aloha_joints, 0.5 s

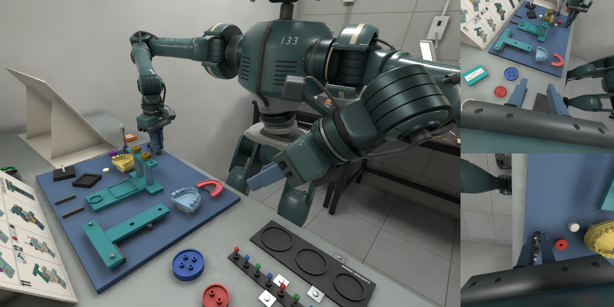R joints 100 72 -120 131 -102 72 137, 320 -283 893, 0 0 -100, 98 22 0, 14. L joints 85 64 -83 99 126 -68 118, 461 197 1041, 0 -71 -71, -100 0 0, 41. Torso joints 413. Base. Camera 759 342 1249, -72 -52 -46, -60 80 3
[1.478, 1.116, -1.448, 1.729, 2.208, -1.187, 2.060, 0.37, 1.738, 1.261, -2.098, 2.288, -1.777, 1.264, 2.394, 0.13, 0.413, 0.000, 0.000, 0.000]

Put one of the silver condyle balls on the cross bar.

[1.477, 1.117, -1.448, 1.729, 2.208, -1.187, 2.059, 0.37, 1.769, 1.264, -2.067, 2.299, -1.731, 1.305, 2.391, 0.00, 0.413, 0.000, 0.000, 0.000]
